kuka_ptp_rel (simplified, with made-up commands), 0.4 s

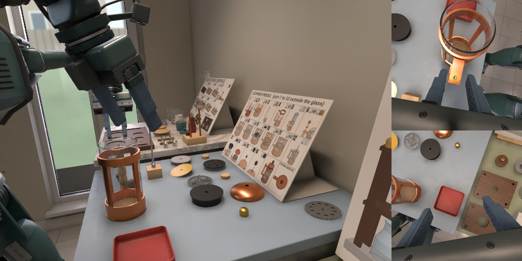R joints 121 82 -107 133 -86 76 18, 381 -276 294, 35 20 -91, 54 -84 2, 84. L joints 99 50 -108 130 -87 48 -11, 339 66 196, 2 -50 -86, -100 -5 1, 32. Torso joints 437. Base. Camera 367 -678 367, 26 93 -24, 96 -29 -6

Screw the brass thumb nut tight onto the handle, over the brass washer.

R: PTP_REL {A1 -7.77, A2 -16.80, A3 -6.02, A4 -12.85, A5 -3.65, A6 -8.36, A7 -3.84}
R: GRIP(39.9)
L: PTP_REL {A1 10.13, A2 13.06, A3 2.02, A4 4.91, A5 3.32, A6 11.98, A7 15.08}
